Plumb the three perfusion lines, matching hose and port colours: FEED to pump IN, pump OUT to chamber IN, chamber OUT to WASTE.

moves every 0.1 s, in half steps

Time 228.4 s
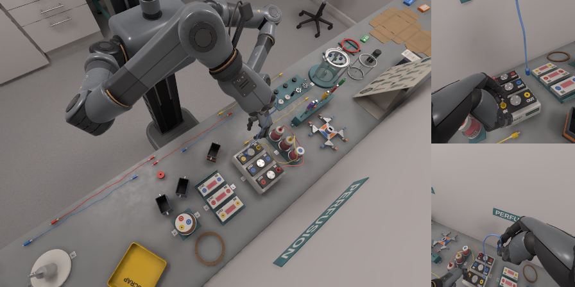C566 R538600320531590529564503423000t517543623i525562627m506534614r486543556e434612316 L559701352475595481436499577032t517477623i526429625m506429624r487460567e573651470

hold
hold
hold
hold
hold
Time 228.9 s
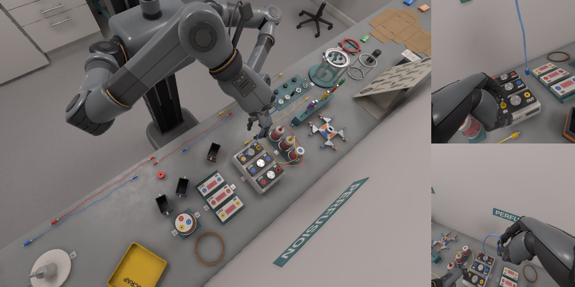C566 R538600320531590529564503423000t517543623i525562627m506534614r486543556e434612316 L559701352475595481436499577032t517477623i526429625m506429624r487460567e573651470

hold
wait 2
L500500498
L499500490496500500500
L497498476492500502500
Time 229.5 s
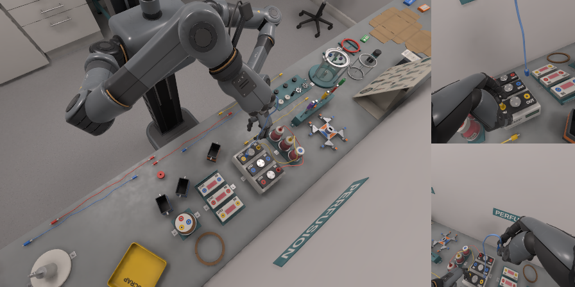C566 R538600321531590529564503423000t517543623i525562627m506534614r486543556e434612316 L559701350475595479436501577032t517477623i526429625m506429624r487460567e573652470

L495498458486500503500
L494498440480500503500
L492498431476500503500
L490496429476500503500
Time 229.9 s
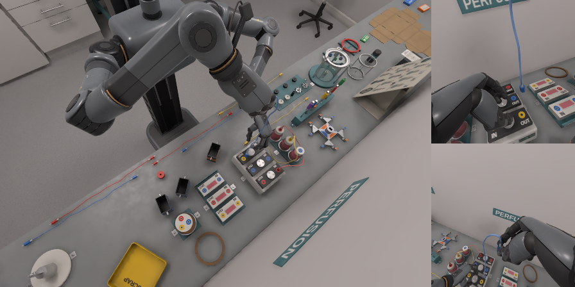C566 R538600320531590529564503423000t517543623i525562627m506534614r486543556e434612316 L558701336473590465436511576032t517477623i526429625m506429624r487460567e572660463

L486496439480500503500
L483496451484500501500
L480494465e494518472
L479494477496498500500e497508476
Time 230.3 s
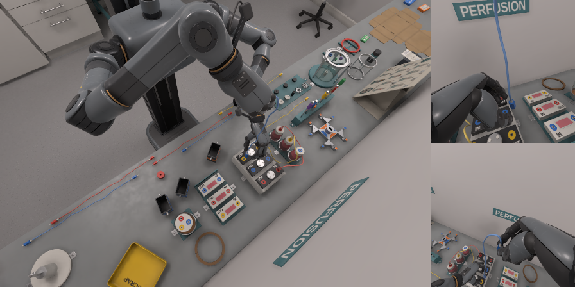C566 R538600320531590529564503423000t517543623i525562627m506534614r486543556e434612316 L554699326472586457436517575032t517477623i526429625m506429624r487460567e570667455

L483496487e497506484
L488498493e497506488
hold
hold
L500498500
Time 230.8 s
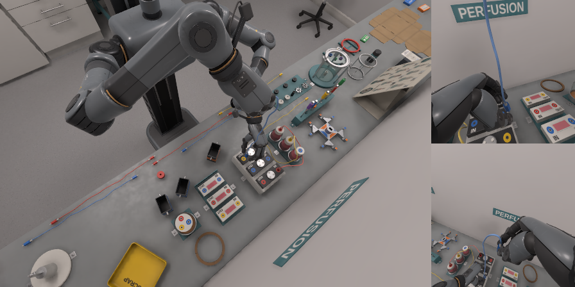C566 R538600320531590529564503423000t517543623i525562627m506534614r486543556e434612316 L552699324472586456436518575032t517477623i526429625m506429624r487460567e570668453

hold
Lt500497500i500503500m500502500
L498500500500502502500t500495500i500505500m500505500
L498500502498502502500i500505500
Lt500496500i500505500m500505500
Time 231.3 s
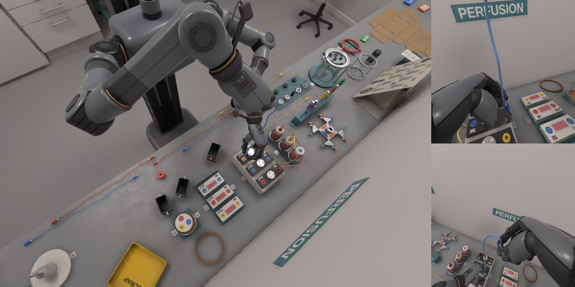C566 R538600320531590529564503423000t517543623i525562627m506534614r486543556e434612316 L551699325471585456436518575023t517473623i525434625m506434624r487460567e570668453

Lt500497500i500505500m500505500
Lt500497500i500505500m500505500
Lt500497500i499505500m500505500
Lt500497500i499505500m500505500
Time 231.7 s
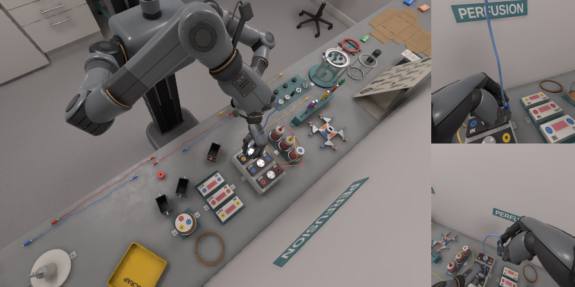C566 R538600320531590529564503423000t517543623i525562627m506534614r486543556e434612316 L551699325471585456436518575014t517470623i525440625m506440624r487460567e570669453

Lt500496500i499506500m500505500
Lt500496500i499506500m500505500
Lt500496500i499506500m500505500
Lt500501500i500501499m500505500
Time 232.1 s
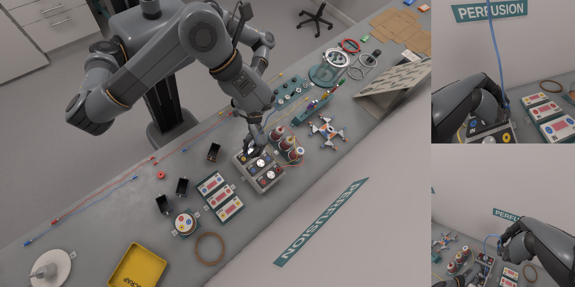C566 R538600321531590529564503423000t517543623i525562627m506534614r486543556e434612316 L551699325471585456436518575007t516468624i524444626m506446625r487460567e570669453

Lt501490497i499507497m500504498
Lt504470488i499517493m500511493r500499498
Lt507455474i498525487m500518487r500500497
Lt509454470i498530483m500518487
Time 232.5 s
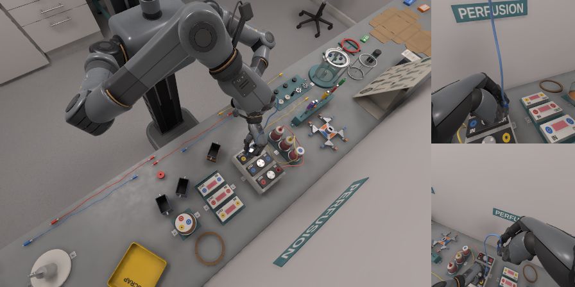C566 R538600320531590529564503423000t517543623i525562627m506534614r486543556e434612316 L551699325471585456436518575000t514461622i524442626m506454620r487460564e570669453

Lt511458473i497534482m500515490r500500497
Lr500500497
Li497536481m500516490r500500497
Lt511458473i497537481r500500497
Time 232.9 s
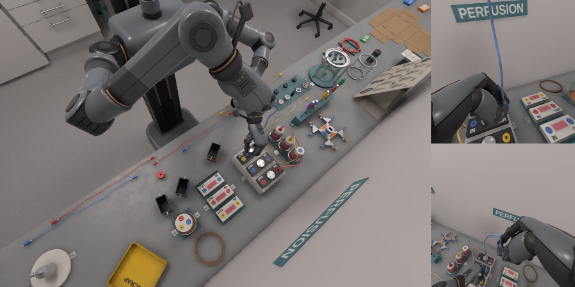C566 R538600320531590529564503423000t517543623i525562627m506534614r486543556e434612316 L551699325471585456436518575000t514461622i524442626m506455620r487460561e570669453

hold
Lt512456472i497537480m500516489r500499497
hold
hold
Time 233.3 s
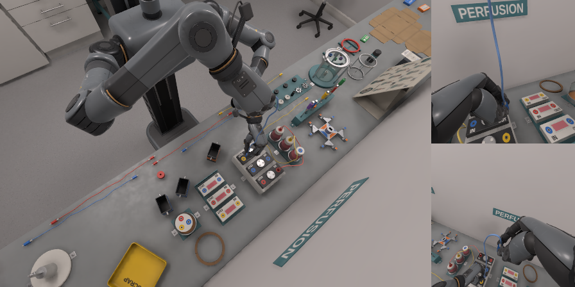C566 R538600320531590529564503423000t517543623i525562627m506534614r486543556e434612316 L551699325471585456436518575000t514462622i524443626m506455620r487459558e570669453

R504508500 L510496503t512455471i497538480m500516489r500499499
R508518500 L524490505502500500500
R514532499 L545484511504500500500
R520546499498500502500 L563480516506502500500t513453470m500516489r500499499
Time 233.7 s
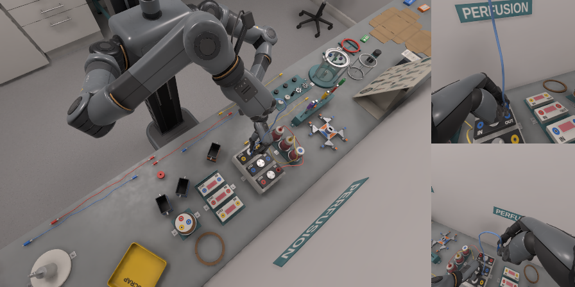C566 R540606320531591529564503423000t517543623i525562627m506534614r486543556e434614315 L559696326471586457436516575000t514463622i524444626m506456620r487458557e571665455

R526560500 L579474519506502500500
R530568500498500500500e502522494 L591470522506500500500
R530572498498502500500e502526494 L595468524506500500500
R528570498498502500500e506530494 L593466524506502500500
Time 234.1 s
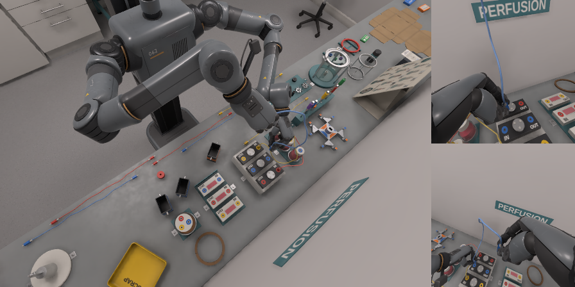C566 R546621320530591527563502423000t517543623i525562627m506534614r486543556e435619314 L578690331470587462437512577000t514463623i524444626m506457621r486457556e574654459

R528570498498502500500 L591468522508502500500
R528570498498502500500 L593468520508500500500
R528572500498500502500 L593468522508500500500
R530572498498500502500 L593468522506500500500
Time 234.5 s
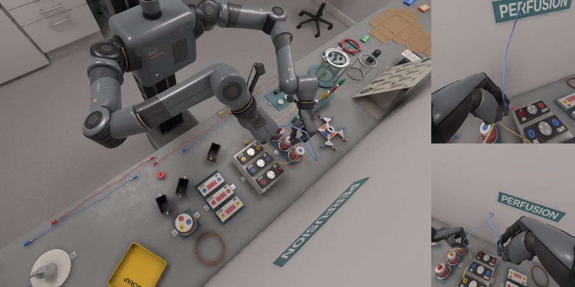C566 R553637320530592526563502422000t517543623i525562627m506534614r486543556e438626313 L599683336469589467438508578000t514463623i524444626m506457621r486457556e576645460

R530570498498502500500 L593468522506500500500
R528570498496502500500 L591470522508502500500
R528572498e516526503 L581484521508502500500
R526572498e512522503 L571498516
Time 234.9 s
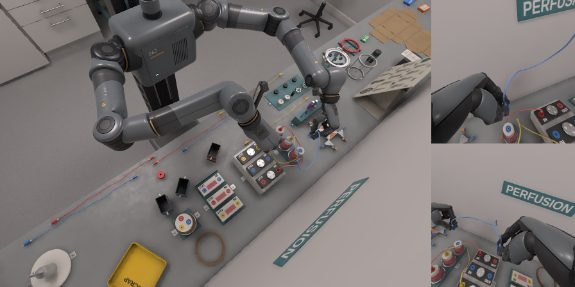C566 R559653319529593524562501422000t517543623i525562627m506534614r486543556e441633314 L618678340468590471439504579000t514463623i524444626m506457621r486457556e576642454

R520574499e510530503 L551526511504500498500e499502478
R514574499498500500500 L532554508
R508576500 L514574503t514452469i497538479
R504576500 L504588502
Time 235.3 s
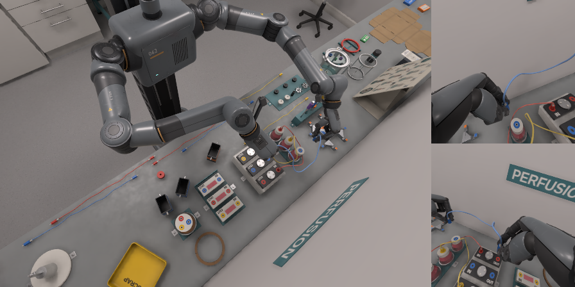C566 R562670319529593523562500422000t517543623i525562627m506534614r486543556e443640314 L624691342469591473439502579000t515463623i524444626m506457621r486457556e576646450

R502570500 L500586502
R500560500 L500576502
R498548500e494516500 L498558500
R498534500 L498540500
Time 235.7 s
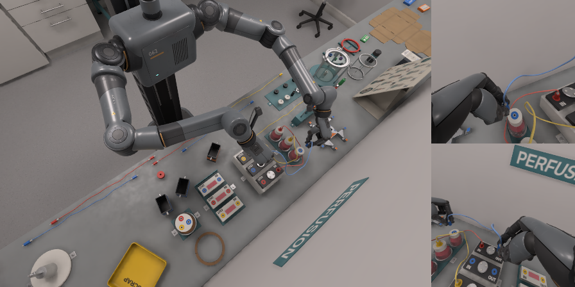C566 R562682319529593523562500422000t517543623i525562627m506534614r486543556e442647314 L624707342469591473439503579000t515463623i524444626m506457620r486457556e575653449

R498522500 L498524502
R500512500 L500512500
R502504502 L502504502
R500502502
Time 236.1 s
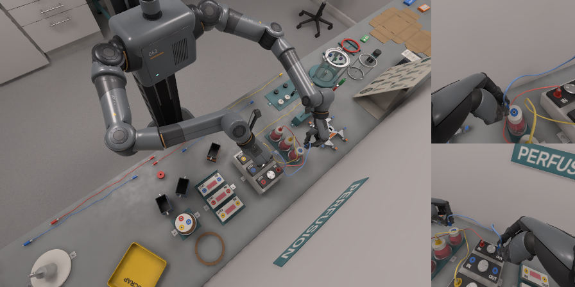C566 R562685319529593523562500422000t517543623i525562627m506534614r486543556e442648314 L625709342469591473438503579000t515463623i524444626m506457620r486457556e574655448

hold
hold
R498498498 L498498498
hold
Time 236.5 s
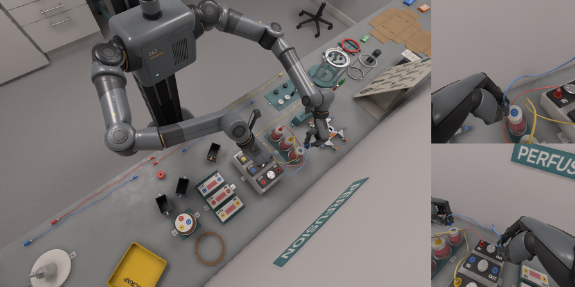C566 R562685319529593523562500422000t517543623i525562627m506534614r486543556e442648314 L624709342469591472438503579000t515463623i524444626m506457620r486457556e574655448

L496502498502500500500
L492506494504500500500
L487510489504500500500
R500500500 L485512489506500500500e499496490
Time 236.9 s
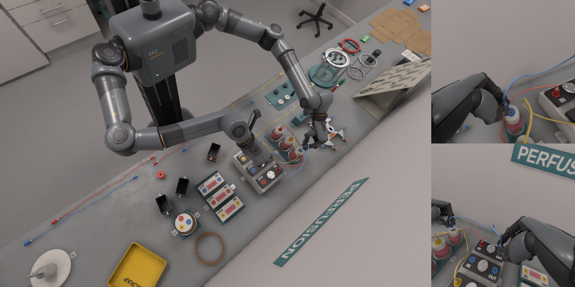C566 R562685319529593523562500422000t517543623i525562627m506534614r486543556e442648314 L622711340469592475438500579000t515463623i524444626m506457620r486457556e574655447

L487512491t515452469i497539478e501494490
L492510496502500498500
L496512500502500500500
L500512500
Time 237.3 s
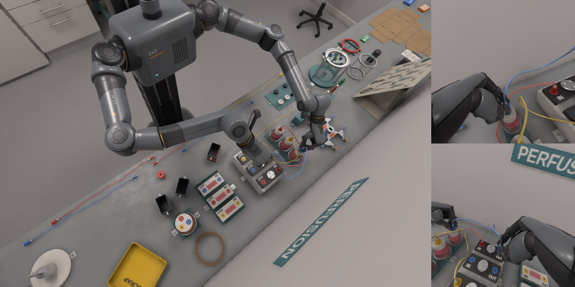C566 R562685319529593523562500422000t517543623i525562627m506534614r486543556e442648314 L621714340469592477438499579000t518462623i524442627m506466615r486457556e574655446

L500514500t511453470m500507494
L498516502t510455471i497542477m500503498
L498524504
L498530502
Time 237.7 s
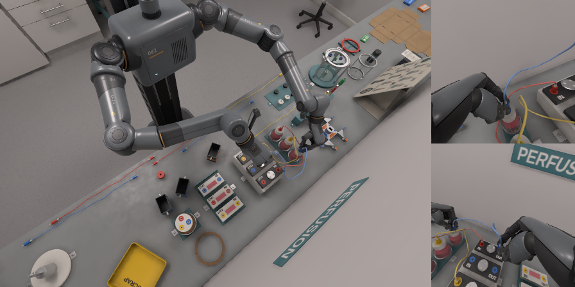C566 R562684319530593523562500422000t517543623i525562627m506534614r486543556e442648314 L621714340469592476438500579000t518462623i524442627m506468613r486457556e574655445

L498536502
L498540504t508453468i497537481
L498542504
hold
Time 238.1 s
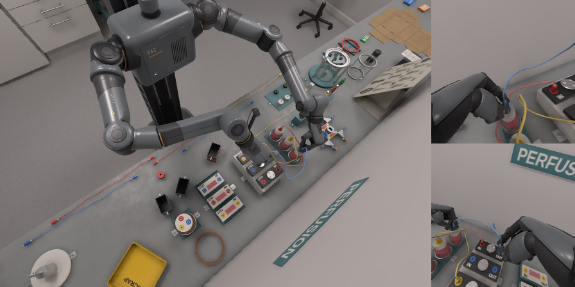C566 R561684320530593523562500422000t517543623i525562627m506534614r486543556e442648314 L620715340470592475438501579000t517459622i525440627m506468614r486457556e574656445

hold
hold
L500536500
L500530500
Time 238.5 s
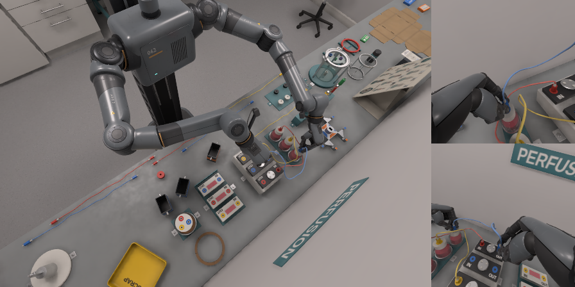C566 R561684320530593523562500422000t517543623i525562627m506534614r486543556e442648314 L620715340469592475438501579000t517459622i525440627m506468614r486457556e574656445

L500522500504502500500
L500512500502502500500
L498504500
L498496498500500500500
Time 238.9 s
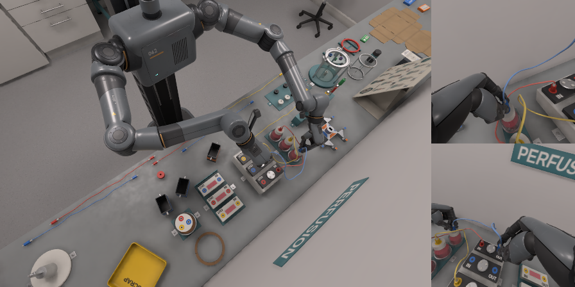C566 R562685319529593523562500422000t517543623i525562627m506534614r486543556e442648314 L620714340469592476439500579000t517458622i525439627m506468614r486457556e574656446

L500492498
R500500502 L500488500
hold
R500500502 L500496502
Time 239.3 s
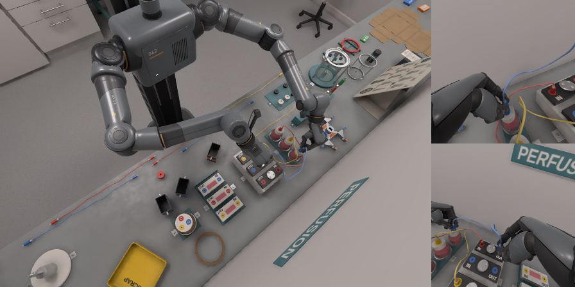C566 R562685319530593523562500422000t517543623i525562627m506534614r486543556e442648314 L620713340469592476439500579000t516458622i525439627m506468614r486457556e574655447

hold
hold
L502500504498498502500
L502502508496498504500
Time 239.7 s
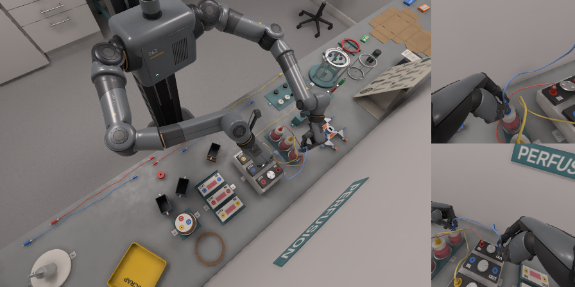C566 R562685319529593523562500422000t517543623i525562627m506534614r486543556e442648314 L621713340469592475438500579000t516458622i525439627m506468614r486457556e574655447

L502504506
L500506502
L500506498t509457470i497541480
L500506498
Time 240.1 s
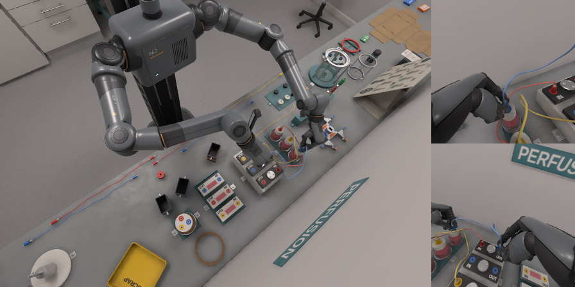C566 R562685319529593523562500422000t517543623i525562627m506534614r486543556e442648314 L621714341468591474438501578000t516458622i525439628m506468614r486457556e574656448

R498500498 L498504498
hold
L500502502
L500502502
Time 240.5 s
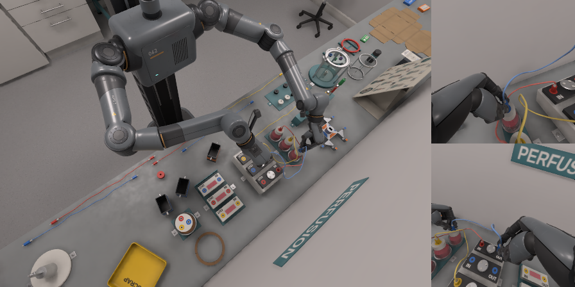C566 R562685319529593523562500422000t517543623i525562627m506534614r486543556e442648314 L621714341468591474438501578000t516458622i525439628m506467614r486457556e574656448

L498502502
hold
L498500500
L498500498
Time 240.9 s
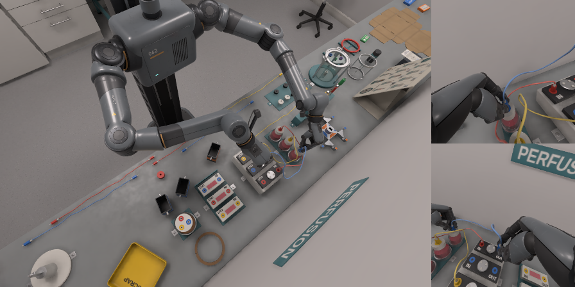C566 R562685319529593523562500422000t517543623i525562627m506534614r486543556e442648314 L620714341468591474438501578000t516458622i525439628m506467614r486457556e574656448

L500500498
hold
L500504500
L500508500
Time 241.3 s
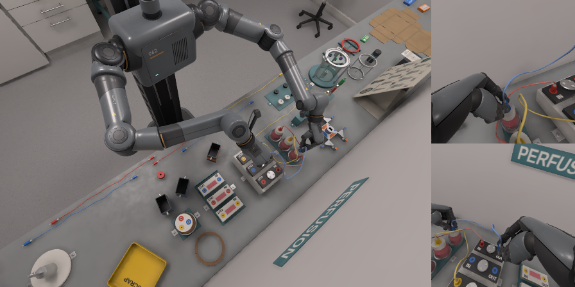C566 R562685319529593523562500422000t517543623i525562627m506534614r486543556e442648314 L621715341468591474438501578000t516458622i525439628m506468614r486457556e574656448

L498516502
R500500500 L498522504
L498526502
L498528502
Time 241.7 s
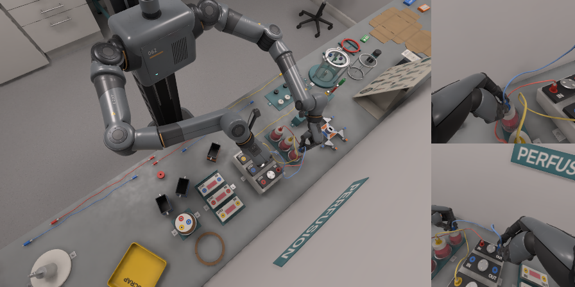C566 R562684319530593523562500422000t517543623i525562627m506534614r486543556e442648314 L620716341469591473438502578000t516458622i525439628m506467614r486457556e574657448

hold
L498526502
hold
hold
L498528502
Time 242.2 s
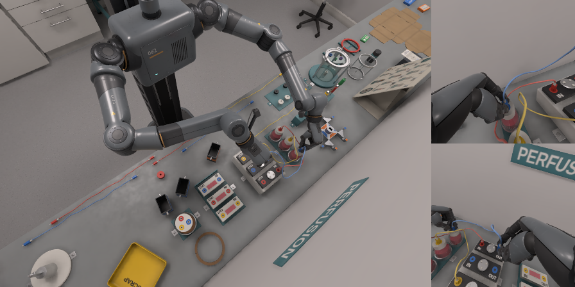C566 R562684319530593523562500422000t517543623i525562627m506534614r486543556e442648314 L620716341469591473438502578000t516458622i525439628m506467614r486457556e574657448

L498530502
L498534502
L498532502
L498530502
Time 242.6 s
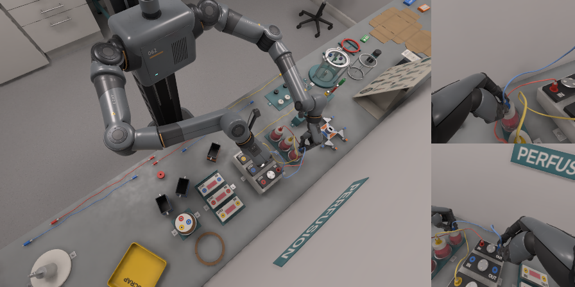C566 R562684319530593523562500422000t517543623i525562627m506534614r486543556e442648314 L621717341469591472438503578000t516458622i525439628m506467614r486457556e573658448

hold
hold
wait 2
L498522502
L498512500
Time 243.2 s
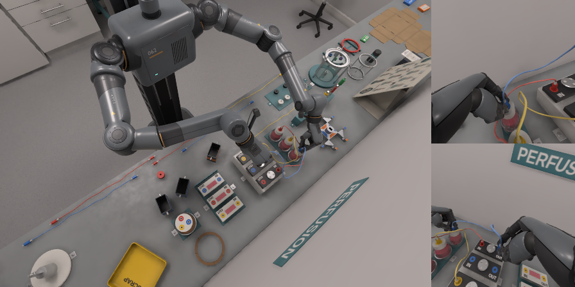C566 R562684319530593523562500422000t517543623i525562627m506534614r486543556e442648314 L621717341469591473438502578000t516458622i525439628m506467614r486457556e573658447

L500504500
L500496500
L500496498
L500496500
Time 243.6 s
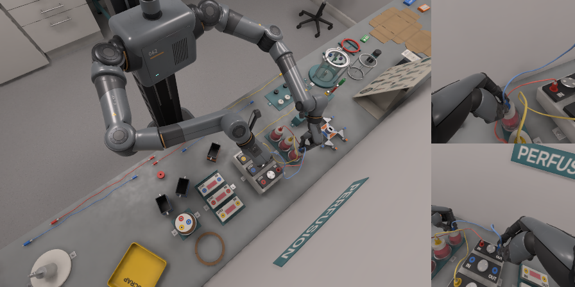C566 R562685319529593523562500422000t517543623i525562627m506534614r486543556e441648314 L621717341468591474438500578000t516458622i525439628m506468614r486457556e574657447

R500498502
hold
Lt506465480i497531487m500502498
Lt502487495i499511497m500501499
